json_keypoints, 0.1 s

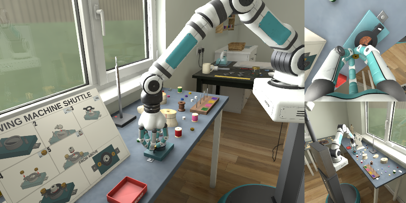R 586 257 52, 0 0 -100, -81 58 0, 16, tips 0 -14 146, 12 -10 145, 16 7 143, -16 4 145, -12 -10 146. Base. Camera 433 965 506, 20 -92 -35, -98 -20 -3
{"arm": {"points": [586.3, 256.6, 171.8, 600.7, 246.0, 51.8, 571.2, 267.1, 51.9], "thumb": [0.0, -14.2, 146.1], "index": [11.7, -9.8, 145.1], "middle": [16.0, 6.5, 143.5], "ring": [-16.5, 4.0, 144.6], "little": [-12.0, -10.3, 145.7]}, "base": [0.0, 0.0, 0.000]}

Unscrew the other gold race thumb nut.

{"arm": {"points": [584.5, 257.7, 170.1, 595.2, 237.9, 50.0, 573.1, 278.7, 50.3], "thumb": [0.0, -21.4, 145.5], "index": [20.8, -6.8, 146.0], "middle": [15.5, 18.7, 146.0], "ring": [-14.4, 12.7, 146.1], "little": [-18.6, -8.3, 146.2]}, "base": [0.2, 0.0, 0.000]}
